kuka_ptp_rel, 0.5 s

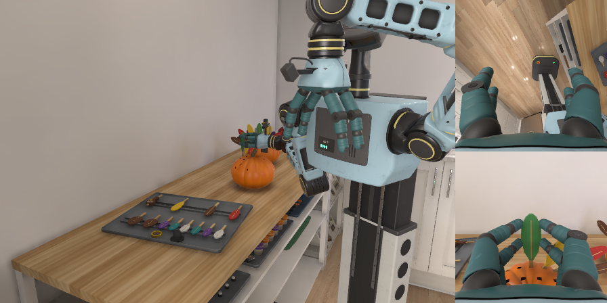R joints -14 -11 116 115 92 -53 26, -7 -673 227, 50 -86 -1, -86 -50 1, 22, tips 19 -19 130, 19 19 130, -19 21 131, -19 -21 131. L joints 150 39 -127 85 -48 102 -55, 449 239 457, 0 0 -100, 0 -100 0, 112, tips 19 66 131, 19 -66 131, -19 -66 131, -19 66 131. Torso joints 761. Base. Camera 907 668 587, -51 -82 -25, -85 53 -1

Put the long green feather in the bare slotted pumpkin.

R: PTP_REL {A1 0.69, A2 -0.36, A3 -0.06, A4 -1.11, A5 0.80, A6 -0.09, A7 -2.16}
R: GRIP(6.6)
